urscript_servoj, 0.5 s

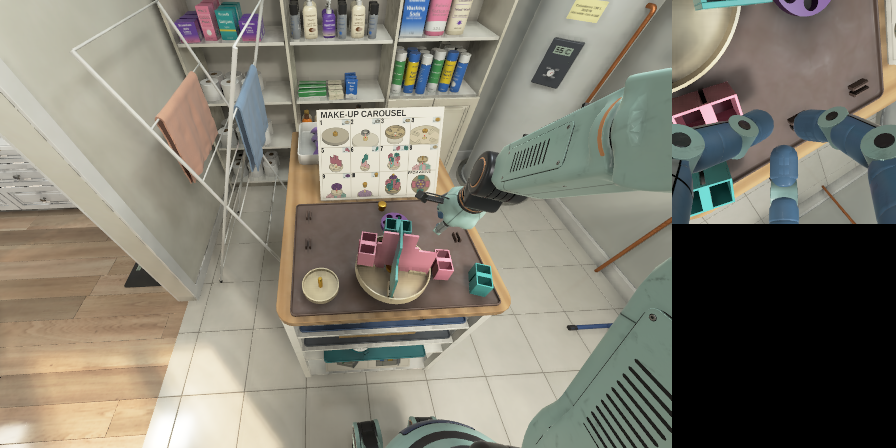R joints 12 7 123 8 18 29, 467 -93 1028, 42 -6 -91, 59 -74 33, 16, tips 0 -16 147, 14 8 146, -13 8 146. Torso joints 286. Base. Camera 49 205 1533, 64 -4 -76, -6 -100 0
servoj([0.2064, 0.1302, 2.1450, 0.1476, 0.3109, 0.5135])
rq_move(227)
set_thumb([0.000, -0.016, 0.147])
set_index([0.014, 0.008, 0.146])
set_middle([-0.013, 0.008, 0.146])
set_torso([0.286])
set_base([0.000, 0.000, 0.0000])

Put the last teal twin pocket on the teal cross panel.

servoj([0.2915, 0.1839, 2.1818, -0.1970, 0.4129, 0.0876])
set_thumb([0.000, -0.016, 0.146])
set_index([0.013, 0.008, 0.146])
set_middle([-0.014, 0.008, 0.146])
set_base([0.000, 0.000, -0.0001])
